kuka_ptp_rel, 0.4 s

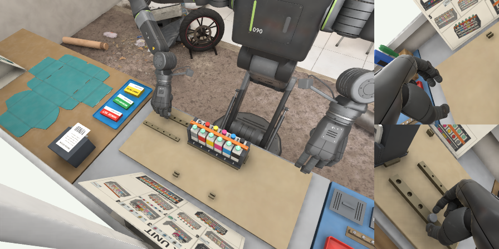R joints 91 70 -123 124 32 -40 65, 391 -261 36, 0 0 -100, 95 31 0, 10, tips 15 29 124, 15 64 125, 6 43 74, -10 40 66, -22 39 59. L joints 114 68 -113 130 61 -67 68, 421 256 204, 0 0 -100, -100 1 0, 40, tips 15 -19 124, 24 -74 125, 6 -74 125, -10 -41 66, -22 -39 59. Torso joints 324. Base. Camera 787 156 772, -44 -35 -83, -53 84 -8

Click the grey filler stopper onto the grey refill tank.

R: PTP_REL {A1 -0.60, A2 -0.39, A3 0.16, A4 -0.33, A5 -0.62, A6 0.10, A7 0.56}
R: GRIP(4.0)
R: SET_thumb({thumb_x 0.0, thumb_y 3.6, thumb_z -0.1})
R: SET_index({index_x 0.5, index_y -5.3, index_z -0.1})
L: GRIP(40.0)
